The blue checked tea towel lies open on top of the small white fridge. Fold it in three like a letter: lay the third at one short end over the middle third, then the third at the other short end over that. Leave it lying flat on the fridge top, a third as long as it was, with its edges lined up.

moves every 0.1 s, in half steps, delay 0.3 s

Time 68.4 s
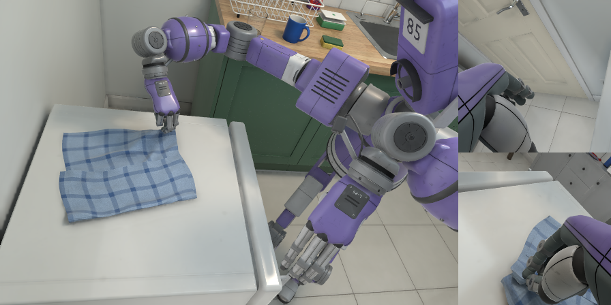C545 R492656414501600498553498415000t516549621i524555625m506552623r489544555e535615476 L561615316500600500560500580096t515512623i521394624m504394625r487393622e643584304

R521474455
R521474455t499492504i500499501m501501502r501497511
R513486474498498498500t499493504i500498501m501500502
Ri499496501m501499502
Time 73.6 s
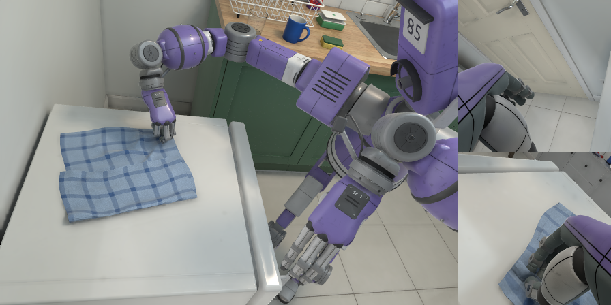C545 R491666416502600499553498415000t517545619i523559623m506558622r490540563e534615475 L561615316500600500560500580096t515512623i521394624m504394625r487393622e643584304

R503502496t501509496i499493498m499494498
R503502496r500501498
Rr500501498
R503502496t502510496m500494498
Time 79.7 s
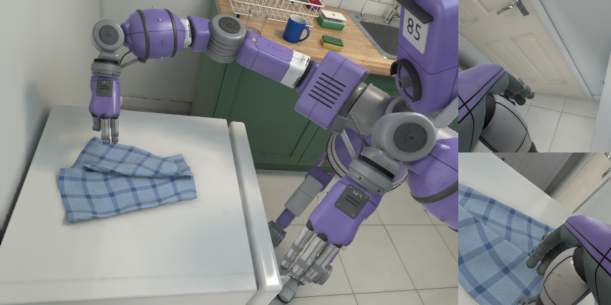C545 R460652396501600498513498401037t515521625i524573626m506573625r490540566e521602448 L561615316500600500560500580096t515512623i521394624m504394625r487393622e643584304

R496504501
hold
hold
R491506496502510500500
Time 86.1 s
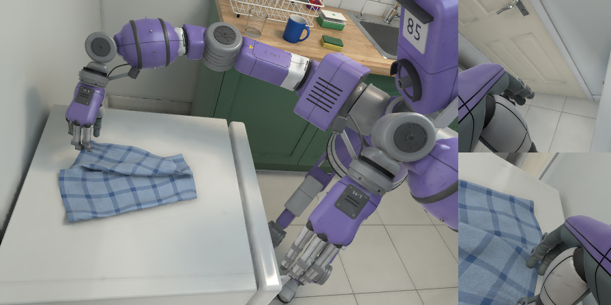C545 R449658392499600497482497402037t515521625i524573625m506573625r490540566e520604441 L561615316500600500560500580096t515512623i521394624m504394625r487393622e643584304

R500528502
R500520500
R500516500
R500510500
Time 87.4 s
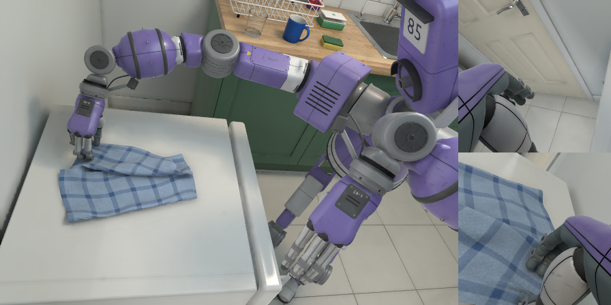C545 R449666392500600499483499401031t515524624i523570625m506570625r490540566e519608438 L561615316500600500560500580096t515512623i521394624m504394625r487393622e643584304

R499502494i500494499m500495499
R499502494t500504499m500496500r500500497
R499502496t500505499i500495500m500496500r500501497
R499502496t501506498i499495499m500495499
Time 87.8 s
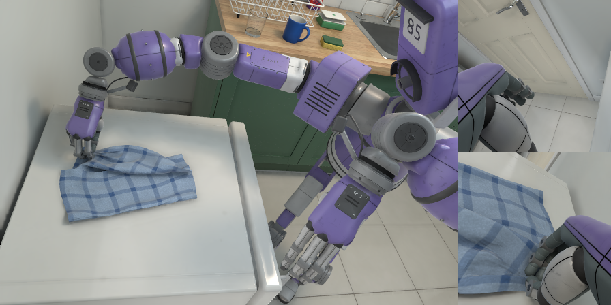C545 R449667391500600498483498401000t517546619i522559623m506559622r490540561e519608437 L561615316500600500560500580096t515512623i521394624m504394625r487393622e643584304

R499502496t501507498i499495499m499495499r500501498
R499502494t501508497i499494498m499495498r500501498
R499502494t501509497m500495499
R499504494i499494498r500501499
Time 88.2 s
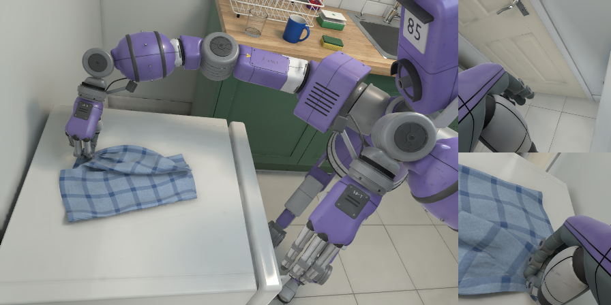C545 R449666390500600498483498401000t516546619i522557623m506556622r490541558e519609435 L561615316500600500560500580096t515512623i521394624m504394625r487393622e643584304

Rt501509497m500495499r500501499
Rt501510496i499493498
Rm499495498
R500500500m500494497
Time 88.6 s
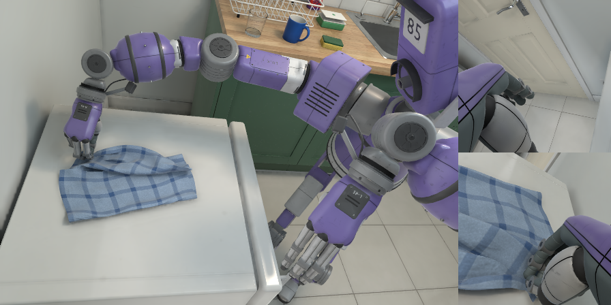C545 R449666389500600498483498401000t516547620i522555623m506555623r490542556e519609435 L561615316500600500560500580096t515512623i521394624m504394625r487393622e643584304

R502486498499498504500t501510496i499493498m500495498
R504470499497494508500
R505452495496492509500i499491497
R508448491496494509500t501510496m500496498
R505466493497496506500t499490504i501500501m500503503r500497510
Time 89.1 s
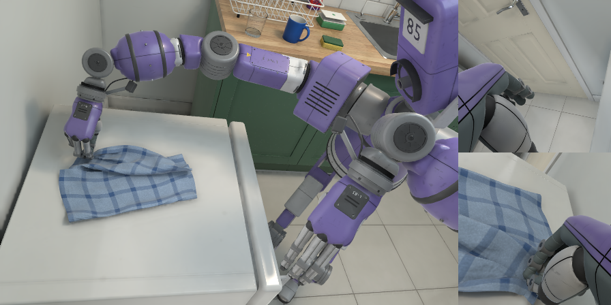C545 R449665388498600498484498401000t516549620i523556624m506552622r490543556e519608436 L561615316500600500560500580096t515512623i521394624m504394625r487393622e643584304

R502488498t499493504i500498501m500500503
Ri500496500m500499502
Rm500500501r500500503
Ri500499499m500500499
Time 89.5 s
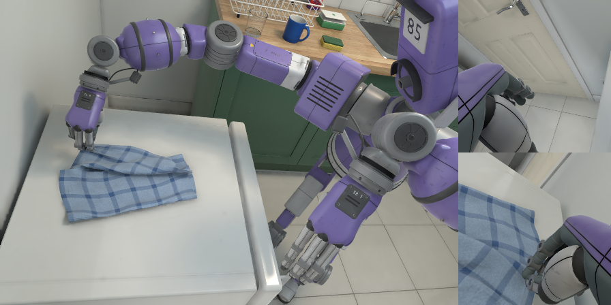C545 R450656387493600495489495401000t516545623i524556626m506553625r490540563e520603442 L561615316500600500560500580096t515512623i521394624m504394625r487393622e643584304

R499502504t499493500i500506500m500507500
R499504506500502498500t499484501i500514501m500516501
R498508510501504496500t500480500i500518500m500518500
R498508510503504494500i500514500m500514500
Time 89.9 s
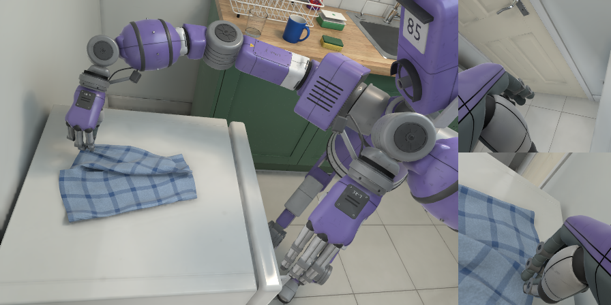C545 R450656387493600495489495401000t516542624i524553625m506552625r490540566e520603441 L561615316500600500560500580096t515512623i521394624m504394625r487393622e643584304

R498508512503504494500t500492500
R498508510503504496500
R500508510501504496500
R501506508
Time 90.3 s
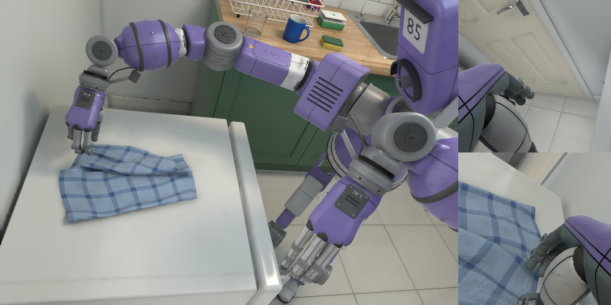C545 R450658389496600497486496401034t515523624i524572625m506572625r490540566e520604441 L561615316500600500560500580096t515512623i521394624m504394625r487393622e643584304

R499506508501502496500
R499508506
R499516504
R500524502500502500500
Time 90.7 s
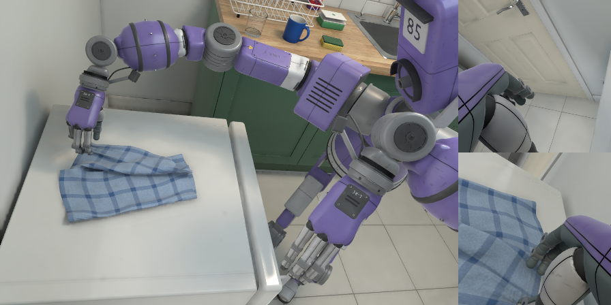C545 R450659391499600497484497401037t515521625i524573625m506573625r490540566e519605440 L561615316500600500560500580096t515512623i521394624m504394625r487393622e643584304

R500524500
R500520498
R500516498
R500514500
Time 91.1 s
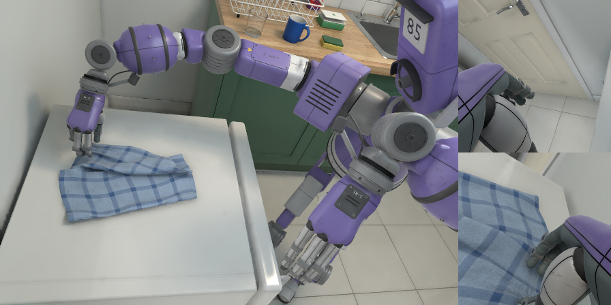C545 R450663392500600498482498402037t515521625i524573625m506573625r490540566e519606440 L561615316500600500560500580096t515512623i521394624m504394625r487393622e643584304

R500508500
R500506500
hold
hold
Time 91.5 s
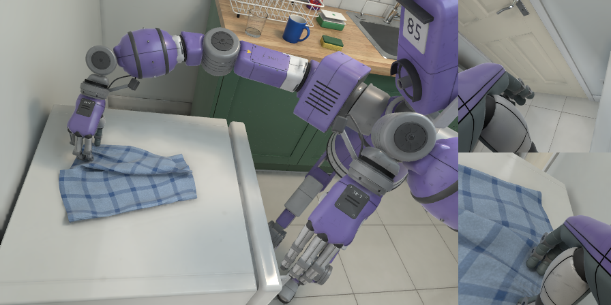C545 R450666392500600498482498402037t515521625i524573625m506573625r490540566e519607440 L561615316500600500560500580096t515512623i521394624m504394625r487393622e643584304

R500508500t500503500i500499500m500499500
R498508498t500504500i500497500m500497500
Rt501507499m500497499
R499508496t501516497i499493499m500493498r500500497
R499508496t502524494i499490498m500490497
Rt502521493i499490497m500490497r500500497
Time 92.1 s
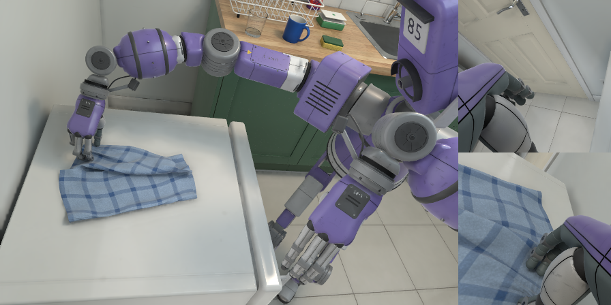C545 R449666391500600498482498402033t515523625i524571625m506571625r490540566e519608439 L561615316500600500560500580096t515512623i521394624m504394625r487393622e643584304

R498504498t501514495i499492498m500492498r500500497
R500502498t500506498i499495499
R501502496t500504500i500496500m500496500r500500497
R499502496t500505499i500495499m500496499r500501497
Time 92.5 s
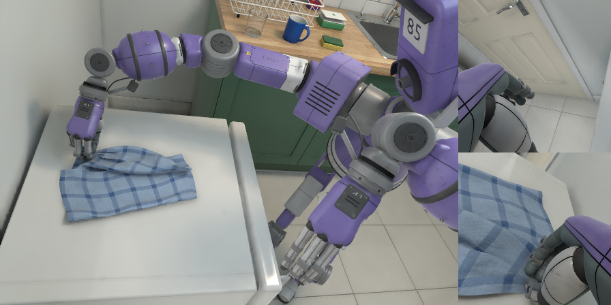C545 R449667390500600498482498402000t517546618i523560623m506560622r490540562e519608438 L561615316500600500560500580096t515512623i521394624m504394625r487393622e643584304

R499502496i500495499m500495499
R499502496t500506498i499495499r500501497
R499502496
R499502496t501507498i499494499m499495499r500501498
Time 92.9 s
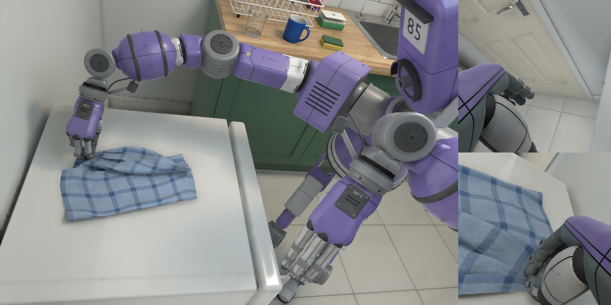C545 R449666390500600498482498402000t517546619i523558623m506558622r490541559e519608438 L561615316500600500560500580096t515512623i521394624m504394625r487393622e643584304

R499502496t501509497i499493498m499494498
R499504496t501510496r500502499
R499504496t501510496i499493498m500495498
Rt501510496m500495498
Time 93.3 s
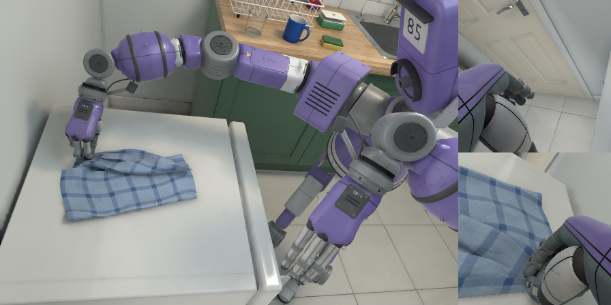C545 R449666389500600498482497402000t516546620i523557624m506556623r490542556e519608437 L561615316500600500560500580096t515512623i521394624m504394625r487393622e643584304

R501504496t501511496i499493498
R501504496i499492497m500495498
Rt501512495m500495498
Rm500494498
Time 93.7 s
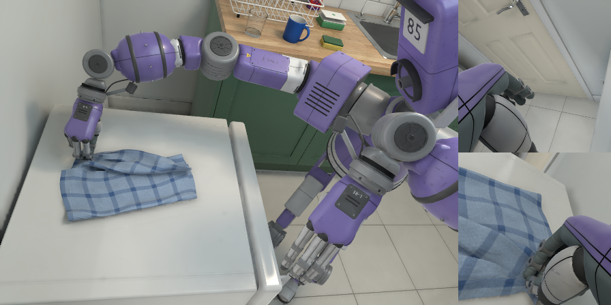C545 R449666388500600497482497402000t516547621i522555624m506553622r490543556e519608436 L561615316500600500560500580096t515512623i521394624m504394625r487393622e643584304

hold
Rt502512495
Ri499492497
Rm499494497
hold
R500504502t501507497i499495498m500496498r500499502
R499504504t500495501i500501500m500503501r500497506
R501504508t500487503i500506501m501507502r500498506
R501504508t499486503m500507502r500498507
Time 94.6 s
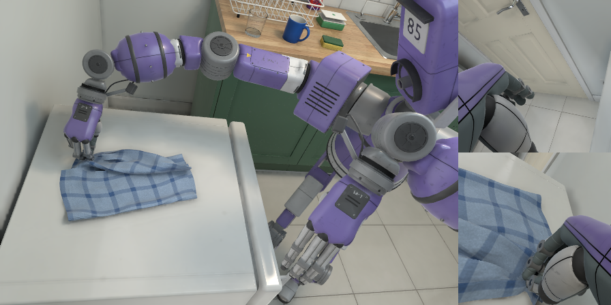C545 R449666388500600497482497402000t516548621i523554624m506552623r490543556e519608436 L561615316500600500560500580096t515512623i521394624m504394625r487393622e643584304

R501504508t499483503i500509502m500510502r500499505
R501504508t499486502i501505501
R500504510t500484502i500505501m500509501r500500502
R501506508i500501500m500504500
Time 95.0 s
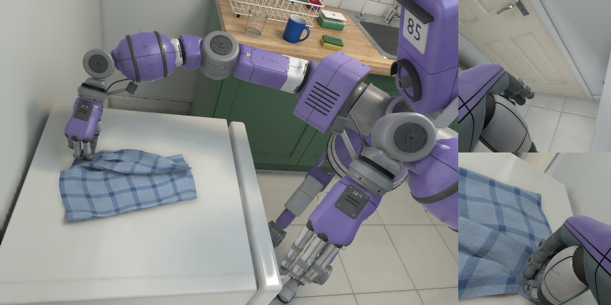C545 R449666389500600497482497402005t515539623i523559625m506558625r490540563e519608437 L561615316500600500560500580096t515512623i521394624m504394625r487393622e643584304

R501506508t500485501i500504500m500505500
R502506509t500489501m500501500
R502506509t501486500i500506500m500503500
R500506510t501490500i500504500
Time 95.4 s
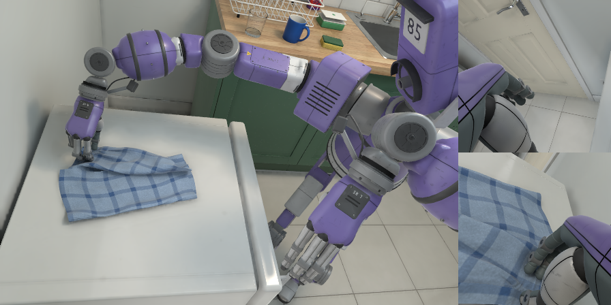C545 R449666390500600497482497402023t515528624i523564626m506567626r490540566e519608438 L561615316500600500560500580096t515512623i521394624m504394625r487393622e643584304

R500506510t501489500i500506500m500505500
R501506508t501493500
R501506508t500492500i500505500m500505500
R501506508t500495500
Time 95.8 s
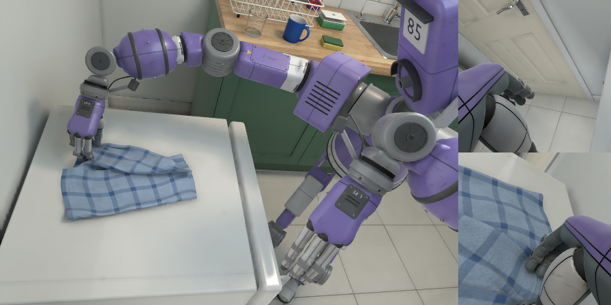C545 R450666391500600498482498402038t515517624i524570626m506570626r490540566e519608439 L561615316500600500560500580096t515512623i521394624m504394625r487393622e643584304

Rt500497500
Rt500499500
Rt500504500i500497499m500497499
Rt500510500i500494499m500495499r500500498
